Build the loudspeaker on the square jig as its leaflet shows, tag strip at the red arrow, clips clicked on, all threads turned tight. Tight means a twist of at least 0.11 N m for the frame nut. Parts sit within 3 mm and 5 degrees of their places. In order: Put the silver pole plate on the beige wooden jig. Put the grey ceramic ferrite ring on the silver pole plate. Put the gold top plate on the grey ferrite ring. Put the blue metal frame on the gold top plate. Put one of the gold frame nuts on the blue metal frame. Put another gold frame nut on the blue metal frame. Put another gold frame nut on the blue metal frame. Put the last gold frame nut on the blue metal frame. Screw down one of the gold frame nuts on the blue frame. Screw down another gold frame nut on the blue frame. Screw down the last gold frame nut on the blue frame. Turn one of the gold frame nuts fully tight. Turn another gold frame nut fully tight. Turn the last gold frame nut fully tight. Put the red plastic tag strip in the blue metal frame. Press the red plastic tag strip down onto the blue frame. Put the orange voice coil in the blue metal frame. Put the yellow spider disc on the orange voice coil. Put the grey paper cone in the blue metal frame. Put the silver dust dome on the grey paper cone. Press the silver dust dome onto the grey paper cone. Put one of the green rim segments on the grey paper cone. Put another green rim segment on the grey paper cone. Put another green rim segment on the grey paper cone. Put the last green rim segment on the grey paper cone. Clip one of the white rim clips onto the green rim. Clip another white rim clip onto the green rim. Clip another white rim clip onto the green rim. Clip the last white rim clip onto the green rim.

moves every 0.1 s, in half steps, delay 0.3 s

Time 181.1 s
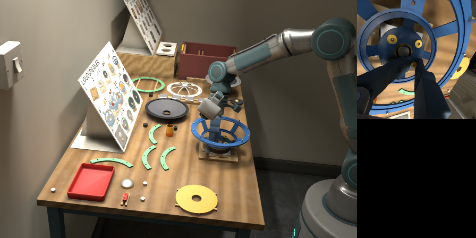C529 R542678529494593465486464408013e615569510

R501512506501530498500
R501512506503536500500
R501512506503538500500
R501512506501538498500
R501512506501538498500
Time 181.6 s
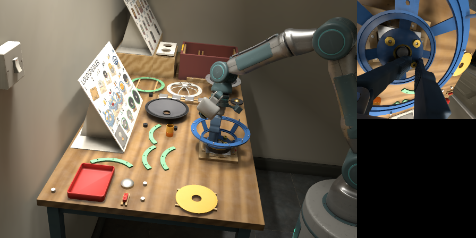C529 R542678529490593465475464410013e617569510

R502512507501538498500
R504512505501538498500
R504512505501538498500
R504512505501536498500
R504512505501536498500
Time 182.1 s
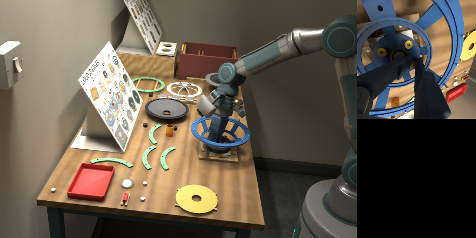C529 R541678530479593471446464424013e621566507

R504512505501538498500
R504512505501538498500
R505512504500538497500
R505512504500538497500
R505512504500536497500
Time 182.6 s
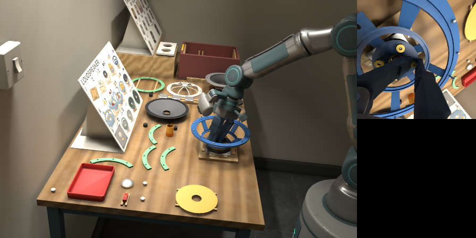C529 R540678531470593480423464447013e626564503

R505512504501536498500
R505512504501538498500
R506512502500538497500
R506512502500534497500
R506512502500522497500
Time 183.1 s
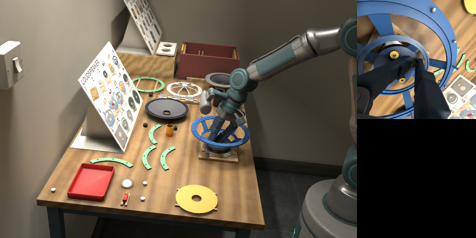C529 R540678531465593491410464476013e629562500

hold
R506512499
hold
R506512499498500499510
R503506500498500499503
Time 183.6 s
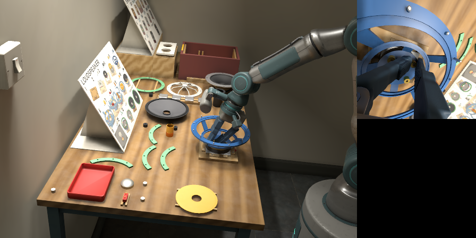C529 R540678532464593500407464498013e631561498

R501502498
R500500500501500498500
hold
hold
hold
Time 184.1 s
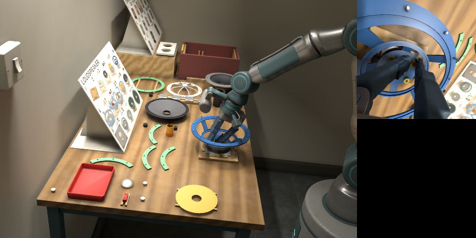C529 R540678532465594499406465499015e631561498

hold
R501496498
R501490498
R506480499
R508472499500496500503
R510472497500476500500
R507478498499452502500
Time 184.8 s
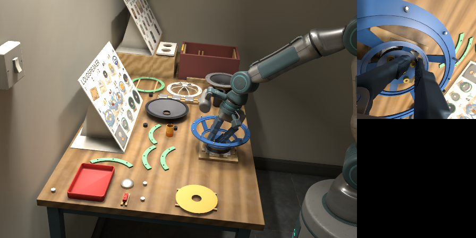C529 R540678532465594499406465498016e631561497

R504486498499434502500
R502494497500424500500
R502498497500420500500
R502496497497420500500
R502496497497420500500
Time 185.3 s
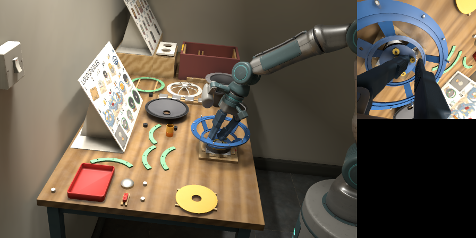C529 R541672532467594489412465469019e633561498

R504498498499420502500
R507498498500424500500
R506498499500432500500
R503498500498458499500
R501498498
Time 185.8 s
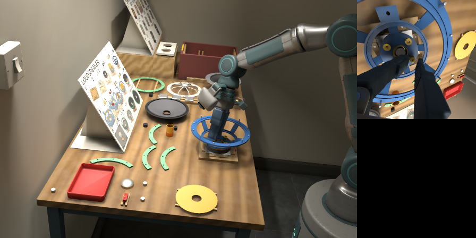C529 R542672531483594469456465417019e623565506

R502498497500498500500
hold
hold
hold
hold
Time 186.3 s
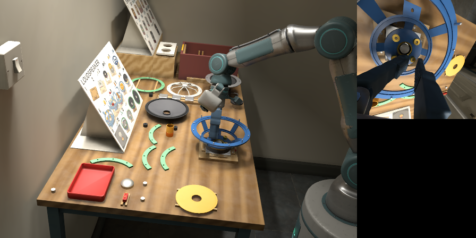C529 R542672531495594465486465408019e618568509

R501510496500500500497
R500520490
R499520492500502500500
R502514494
R502512497
R501510496
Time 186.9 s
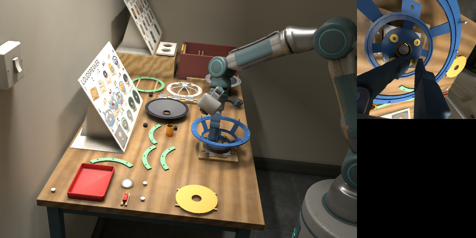C529 R542675530495594465485465408016e617569509

R499508494
R501506496
hold
R501502498500500500484
R503506502
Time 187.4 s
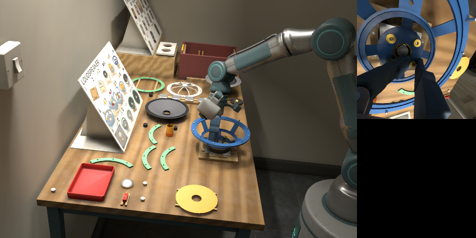C529 R542678529495594465485465408016e616569509

R504508508
R502508507
hold
hold
R501508506502514501500
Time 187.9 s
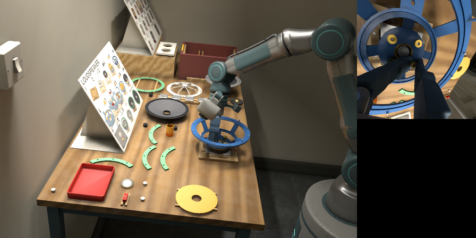C529 R542678529494594465485465408013e615569510

R501510506502530501500
R501510506503538500500
R501510506501538498500
R501510506501538498500
R502510507501538498500
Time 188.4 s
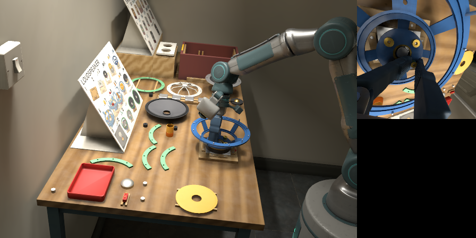C529 R542678530489593466472464411013e617569509

R502510507501538498500
R504510505501536498500
R504510505501536498500
R504510505501538498500
R504510505501538498500
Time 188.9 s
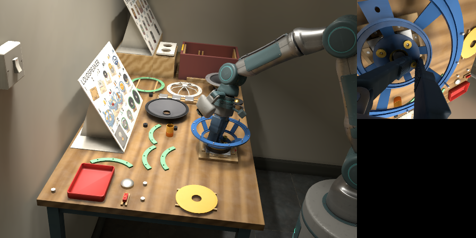C529 R541678530478593472443464426013e621566507

R504510505501538498500
R505510504500538500500
R505510504500538500500
R505512504500538497500
R506512502500536497500
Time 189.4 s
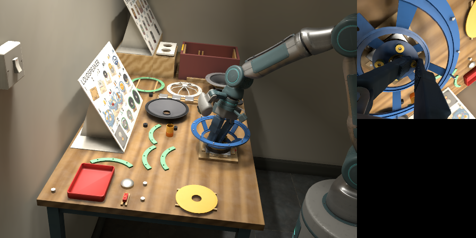C529 R540678531470593481421464449013e626564503

R506512502500528500500
R506512499500520500500
R506512499500516497500
R506512499500514497500
R506512499498512499500
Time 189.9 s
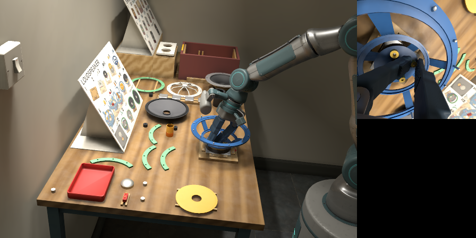C529 R540678532465593491410464475013e629562500

R506512499498512499500
R503498500500498500500
hold
hold
hold
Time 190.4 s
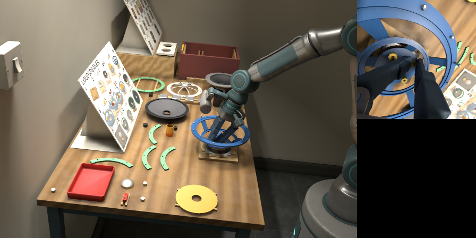C529 R540678532464593494408464484013e630562499

hold
R504506501501504498500
R506512499500510497500
R507514501500522497500
R506514502500530497500
R506514499500522497500
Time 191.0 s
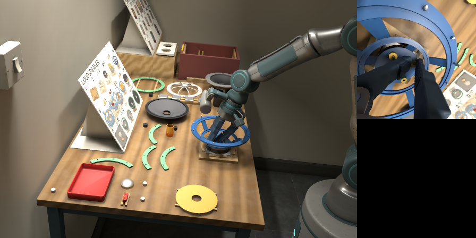C529 R540678532465593494408464483013e630562499

hold
hold
hold
R503508500501500498510
R500502500501500498503
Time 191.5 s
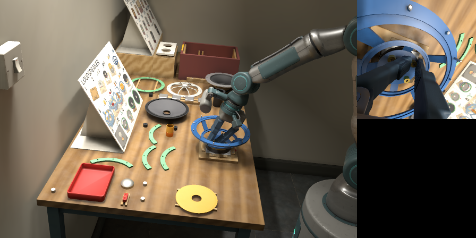C529 R540678532464593499407464498013e631561498

R500500500
hold
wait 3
R501496498
R501490498
R506480499
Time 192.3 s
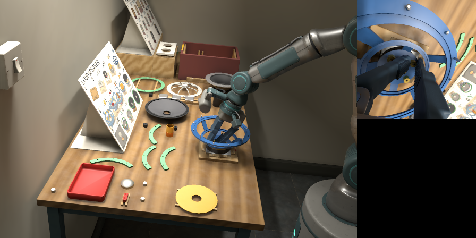C529 R540678532465594500406465498015e631561498

R508472499499496502503
R508472499499476502500
R507478498500452500500
R504486495498434499500
R501494496498424499500
